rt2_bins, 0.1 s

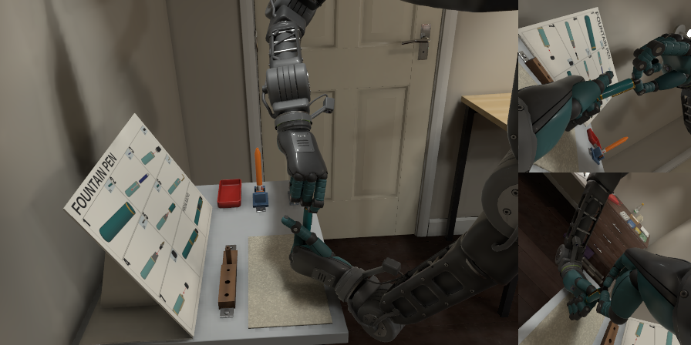R 229 -8 160, 10 4 -99, -21 98 1, 1, tips 17 34 106, 18 57 108, 7 44 65, -10 42 57. L 230 -64 100, 10 -95 31, -98 -14 -11, 0, tips 65 -96 79, 23 -46 56, 5 -44 52, -12 -42 47. Base. Camera 309 643 559, 0 -90 -44, -100 3 -6

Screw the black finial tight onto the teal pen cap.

0 128 128 128 131 129 92 255 128 128 128 128 128 128 128 128 128 128 128 128 128 128 128 128 128 128 255 128 128 128 128 128 128 128 128 128 128 128 128 128 128 128
